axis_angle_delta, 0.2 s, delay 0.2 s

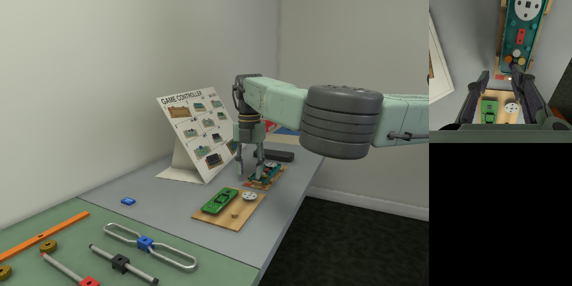R 657 -149 45, 0 0 -100, -96 29 0, 45. Base. Camera 657 561 342, 14 -95 -28, -99 -13 -4

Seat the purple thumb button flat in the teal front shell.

position: 0.5 -0.1 -0.1; rotation: 0.37 -0.92 -0.13 0.2; gripper: 4.5
base: 0.0 0.0 0.0
